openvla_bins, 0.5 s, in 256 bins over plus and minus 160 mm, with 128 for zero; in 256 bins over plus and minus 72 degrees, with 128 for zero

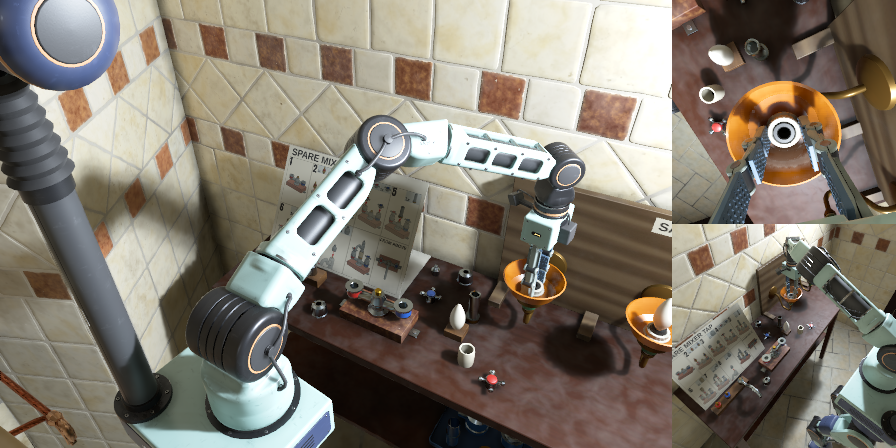R 419 119 1142, 5 80 60, 66 -48 58, 40. Camera 991, -6 -79 -61

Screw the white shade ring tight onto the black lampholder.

128 128 128 134 211 190 58
